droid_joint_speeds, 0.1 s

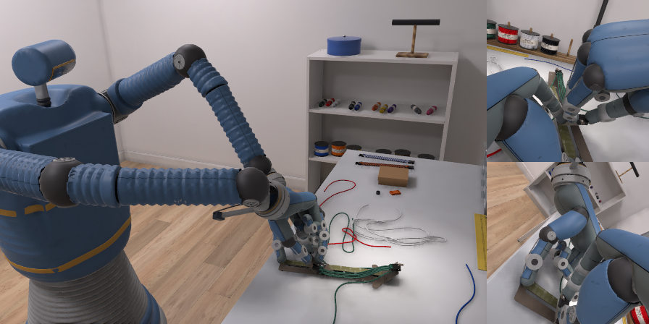R joints 95 11 78 38 -42 -55 -87, 928 -19 65, 37 11 -92, -6 99 9, 3, tips 24 54 197, 29 94 200, 11 72 101, -19 69 90. L joints 121 -3 10 84 -38 25 76, 899 6 28, 22 -70 -68, -97 -23 -7, 46, tips 29 -27 198, 27 -127 200, 11 -70 109, -18 -66 97. Torso joints 57. Camera 1231 -938 729, -43 82 -39, 89 44 -4

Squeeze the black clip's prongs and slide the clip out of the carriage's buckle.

[-0.03, 0.00, 0.04, -0.01, 0.04, 0.00, -0.06, 1.00, 0.000, 0.000, 0.000, 0.000, 0.000, 0.000, 0.000, 0.000, 0.000, 0.000, 0.000, 0.000, 0.01, -0.01, -0.01, 0.01, 0.02, 0.01, -0.01, 0.80, -0.001, -0.024, -0.005, -0.001, 0.032, -0.005, 0.000, 0.000, -0.023, 0.000, -0.006, -0.022, 0.000]
